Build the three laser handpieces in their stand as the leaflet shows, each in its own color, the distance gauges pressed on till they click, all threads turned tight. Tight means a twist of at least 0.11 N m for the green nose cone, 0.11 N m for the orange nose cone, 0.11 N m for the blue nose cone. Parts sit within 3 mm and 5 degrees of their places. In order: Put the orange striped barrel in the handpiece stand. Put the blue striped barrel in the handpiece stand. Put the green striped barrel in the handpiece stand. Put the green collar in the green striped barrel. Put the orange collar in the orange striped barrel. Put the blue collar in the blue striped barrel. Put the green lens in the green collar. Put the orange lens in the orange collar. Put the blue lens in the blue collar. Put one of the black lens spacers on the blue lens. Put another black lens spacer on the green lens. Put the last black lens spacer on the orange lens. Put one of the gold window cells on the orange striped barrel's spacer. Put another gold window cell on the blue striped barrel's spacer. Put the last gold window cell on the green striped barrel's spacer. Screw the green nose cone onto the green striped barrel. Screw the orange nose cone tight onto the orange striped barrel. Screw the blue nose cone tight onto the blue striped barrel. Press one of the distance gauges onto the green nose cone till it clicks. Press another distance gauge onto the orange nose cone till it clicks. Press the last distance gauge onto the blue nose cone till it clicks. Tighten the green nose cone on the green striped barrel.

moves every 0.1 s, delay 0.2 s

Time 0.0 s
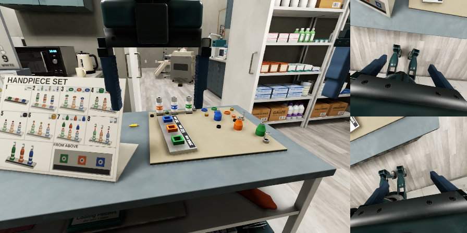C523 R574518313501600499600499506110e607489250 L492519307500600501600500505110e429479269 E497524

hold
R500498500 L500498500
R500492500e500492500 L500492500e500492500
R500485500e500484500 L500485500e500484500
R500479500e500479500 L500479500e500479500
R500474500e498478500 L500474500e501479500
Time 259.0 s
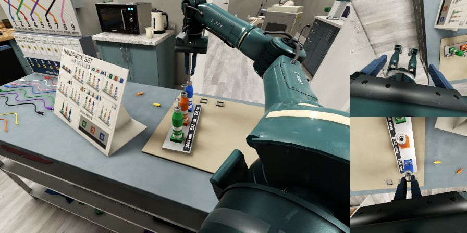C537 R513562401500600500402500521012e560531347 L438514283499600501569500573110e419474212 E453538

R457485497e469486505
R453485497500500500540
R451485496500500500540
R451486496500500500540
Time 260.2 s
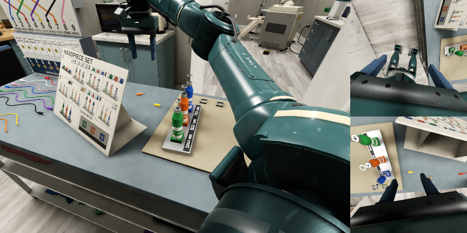C537 R471548398500600500402500521060e520519348 L438514283499600501569500573110e419474212 E453538

hold
R502499497
R506497491
R514499481e533501504
R521503472e548500502
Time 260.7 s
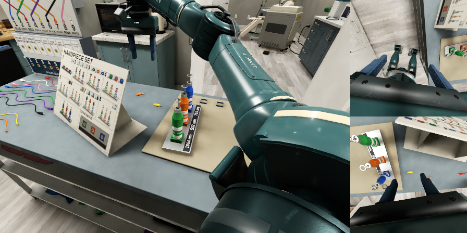C537 R471548397500600500402500521060e521520348 L438514283499600501569500573110e419474212 E453538

R526508465e553502500
R527511462500499501488e551508498
R528511461
R528511461499500500500
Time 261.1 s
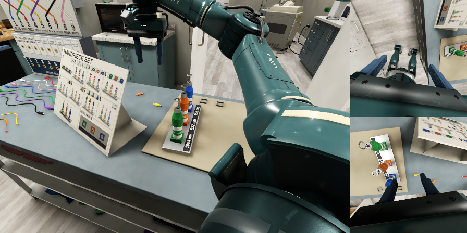C537 R479549386500600500402500521060e539520349 L438514283499600501569500573110e419474212 E453538

R527511462
R528513462
R526513465
R522514469499499499500
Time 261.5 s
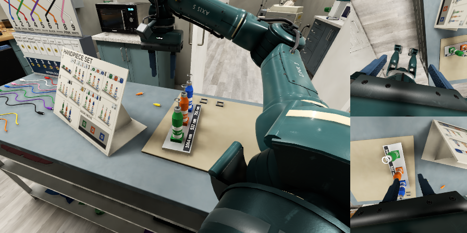C537 R491554369499600501402499520048e558526347 L438514283500600501569500573110e419474212 E453538

R514514479
R507511490499500500500
R503506496
R501502499
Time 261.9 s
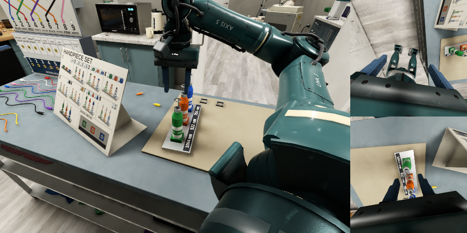C537 R500560356500600501402500519048e569531343 L438514283499600501569500573110e419474212 E453538

hold
hold
R500506499
R499514498
R499527499
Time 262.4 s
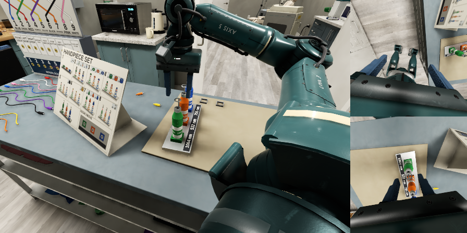C537 R501561355500600500402500520048e571532342 L438514283499600501569500573110e419474212 E453538

R500537500
R500539500
R500533500
R500523500
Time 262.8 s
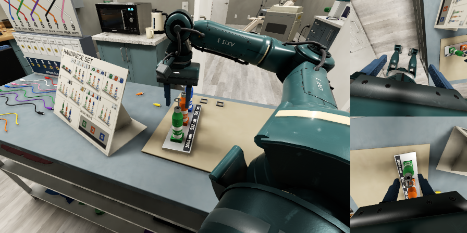C537 R501570355500600500402500520048e573534341 L438514283499600501569500573110e419474212 E453538

R500512500
R500505500
R500502500
hold
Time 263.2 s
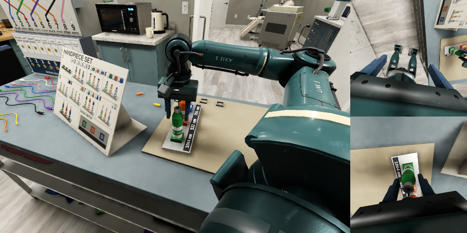C537 R501582355500600500402500519048e574537341 L438514283499600501569500573110e419474212 E453538

R500500500500500500476
hold
hold
R500500500
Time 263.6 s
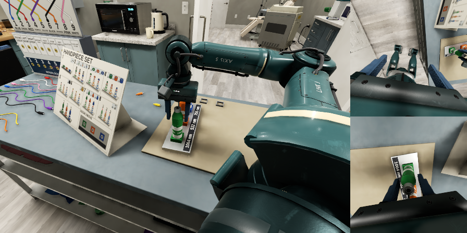C537 R501583355500600500402500519048e574537341 L438514283499600501569500573110e419474212 E453538

hold
R500500500500498500500
R500500500500496500500
R500500500500496500500
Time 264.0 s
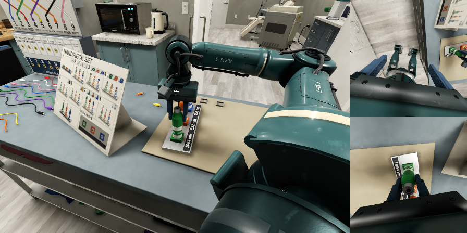C537 R501583355500600500402500519035e574537341 L438514283499600501569500573110e419474212 E453538

R500500500500496500500
R500500500500496500500
R500500500500497500500
hold
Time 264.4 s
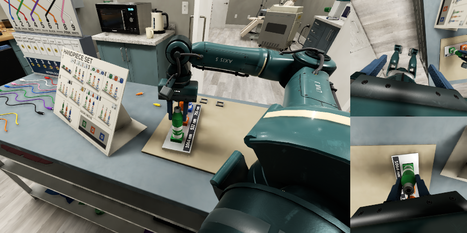C537 R501583355500600500401500513035e574537340 L438514283499600501569500573110e419474212 E453538

hold
R500500500500498500500
R500500500500497500500
R500500500500497500500
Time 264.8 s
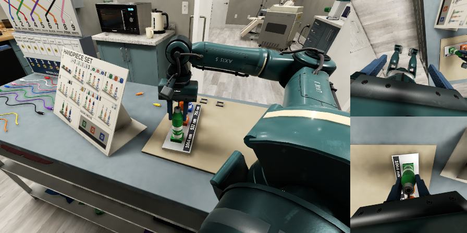C537 R501583355500600500401500511035e574537341 L438514283499600501569500573110e419474212 E453538

R500500500500497500500
hold
hold
R500500499500498500500
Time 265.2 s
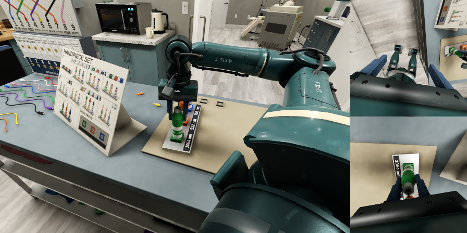C537 R501583355500600500400500508035e574537341 L438514283499600501569500573110e419474212 E453538

R500500499500496500500
R500500500500496500500
R500500500500497500500
hold
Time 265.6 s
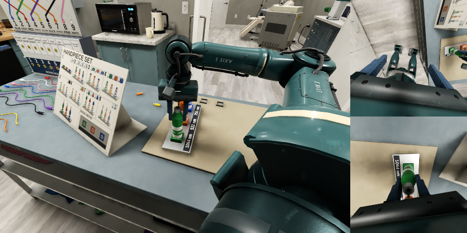C537 R501583355500600500400500505035e574537340 L438514283499600501569500573110e419474212 E453538

hold
R500500500500499500513
hold
hold
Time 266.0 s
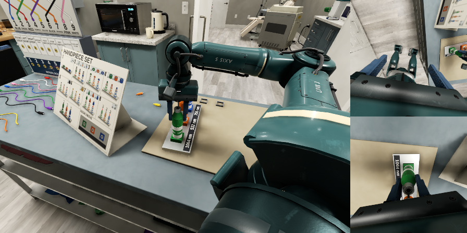C537 R501583355500600500400500503035e574537341 L438514283499600501569500573110e419474212 E453538

hold
R500499500
R500494500500501500500
R500486500
R500473500e496491501
